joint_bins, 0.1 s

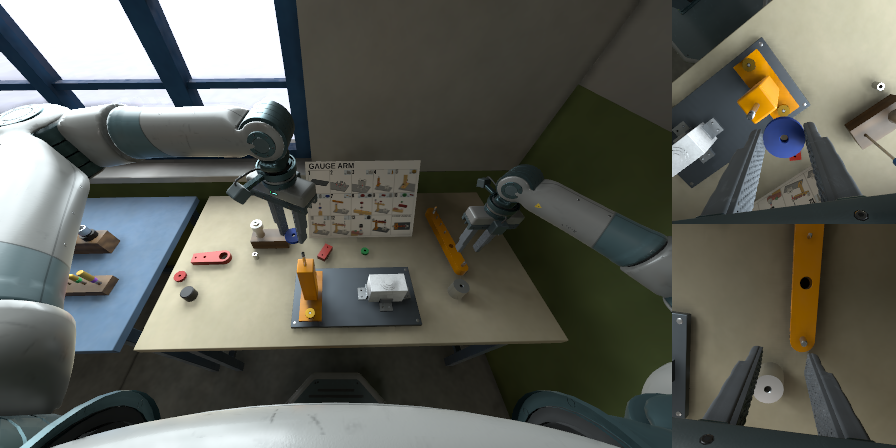R joints 47 62 -53 108 -109 94 38, 532 -421 141, 0 0 -100, 2 -100 0, 46. L joints 92 33 -86 126 94 -93 67, 464 103 302, 1 0 -100, 45 89 0, 43. Torso joints 822. Base. Head 0 50. Camera 133 -2 734, 64 0 -77, 0 -100 0

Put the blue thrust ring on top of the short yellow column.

128 128 128 128 128 128 128 91 126 128 127 128 126 129 129 66 128 128 128 128 128 128
